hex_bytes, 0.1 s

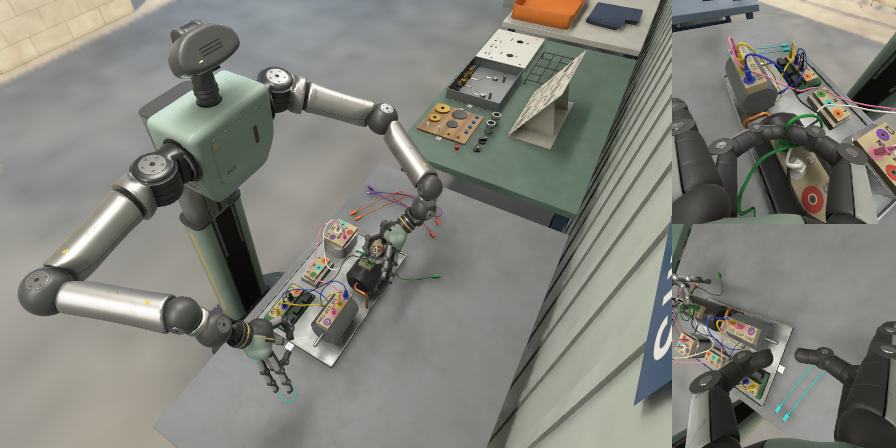R -147 998 476, 61 77 19, -11 32 -94, 22, tips 0 -21 129, 23 101 131, 0 19 130, -23 103 129. L 60 1092 812, -75 54 -39, -45 3 89, 0, tips 0 10 130, 23 -103 129, 0 -6 131, -23 -102 129. Base. Camera 1247, -3 75 66, 100 4 0

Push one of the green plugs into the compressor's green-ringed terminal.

800800800800800800D448008008008008008008008008008008008007EA7FE813800800800FF3800800800800800800800800800800800800800800800
